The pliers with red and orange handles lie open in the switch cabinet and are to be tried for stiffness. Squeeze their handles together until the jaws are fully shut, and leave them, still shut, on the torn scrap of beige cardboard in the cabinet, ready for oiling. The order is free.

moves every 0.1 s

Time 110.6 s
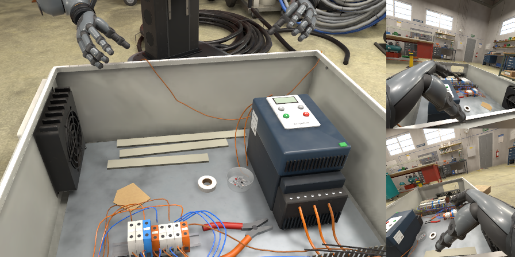C538 R448587444575559471479480404096t517487622i529606624m506607625r482607621e410484461 L561583470430556455475540588096t517513622i529394624m506393625r482393621e601555598

hold
R504502495501498501500
R509506488502495503500e501497501
R515510480502492504500
R520513475502489505500
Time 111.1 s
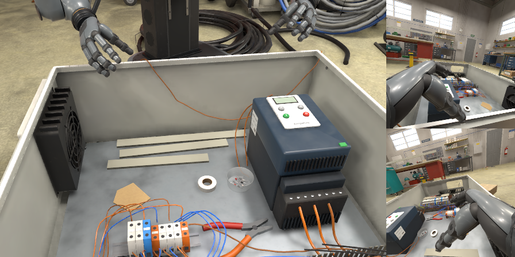C538 R453590438575563480489482402096t517487622i529606623m506607625r482607621e410483461 L561583470430556455475540588096t517513622i529394624m506393625r482393621e601555598

R525515471502487506500
R529517467502486507500
R532518465502485507500
R533518466500485506500
R533518467498486507500
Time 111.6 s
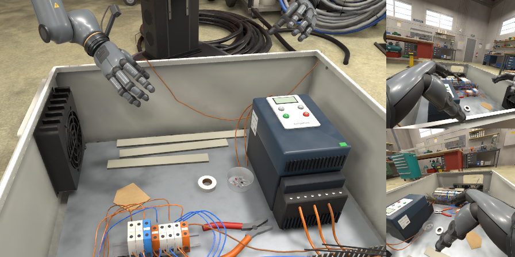C538 R470601420570572501518484403096t517487622i529606623m506607625r482607621e403492465 L561583470430556455475540588096t517513622i529394624m506393625r482393621e601555598

R533517468497487507500
R535517468495488507500
R536517470494489508500
R539515472492491509500
R542511473491494510500 L500500500
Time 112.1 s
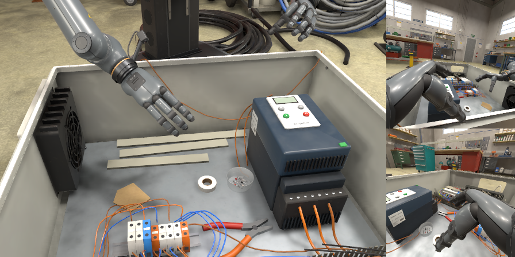C538 R490611404558581507539479410096t517487622i529606623m506607625r482607621e403515461 L561583470430556455475540588096t517513622i529394624m506393625r482393621e601555598

R543508475491497512500
R544505475491500514500
R542503475494502516500e529516477
R539501474497503517500e533511476
R534499474499503516500
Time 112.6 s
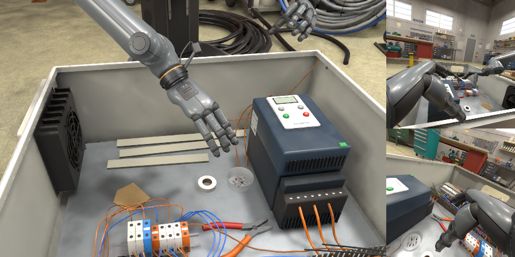C538 R512614389533594497544482412096t517487622i529606623m506607625r482607621e418524448 L561583469430556455475540588096t517513622i529394624m506393625r482393621e601555598

R529498474501503515500
R525498475502502514500
R522498477502502513500
R518498480503502511500
R515498483503502509500
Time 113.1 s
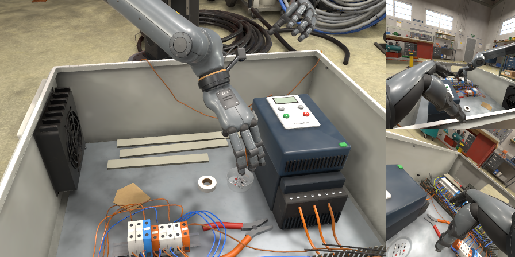C538 R523614377509600502543498410096t517487622i529606623m506607625r482607621e438526438 L561583469430556455475540588096t517513622i529394624m506393625r482393621e601555598

R510499488502501506500
hold
hold
hold
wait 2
R500501500 L500499500
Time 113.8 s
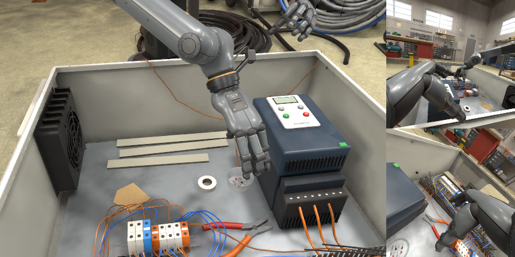C538 R524614375506600503542500409096t517487622i529606623m506607625r482607621e443527437 L561583469430556455475540588096t517513622i529394624m506393625r482393621e601555598

R500503500e500504500 Le503501500
R500507500e500507500 Le505503500
R500509500e500509500 Le506504500
R500510500e500511500 Le506503500
R500513500e500513500 Le507504500
